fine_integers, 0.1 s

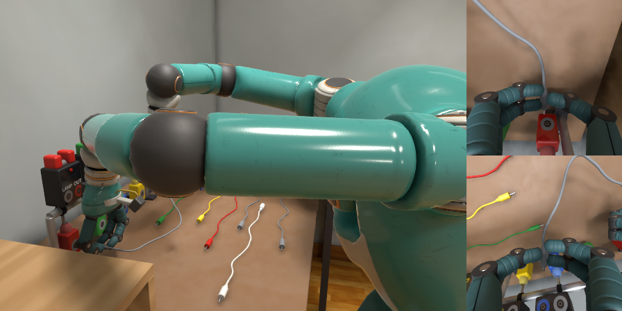R 521 -162 115, 14 -8 -99, 56 83 1, 3, tips 0 -11 129, 12 8 129, -12 10 130. L 602 -11 36, 11 -5 -99, 34 94 -1, 3, tips 0 11 129, 12 -8 130, -12 -10 131. Base. Camera 368 627 414, -3 -96 -29, -100 3 0
52057,-16200,11467,8675,28481,-579,296,0,-1103,12880,1152,827,12940,-1151,979,13042,60241,-1069,3624,5208,29736,-488,315,0,1112,12929,1151,-841,12992,-1151,-983,13074,0,0,0

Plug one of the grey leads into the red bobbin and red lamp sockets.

52048,-16204,11457,8680,28481,-578,0,0,406,11859,1151,-292,12295,-1151,-427,12206,60543,-1079,3724,5199,29734,-489,0,0,-417,11883,1152,258,12295,-1152,393,12241,-5,-1,-1
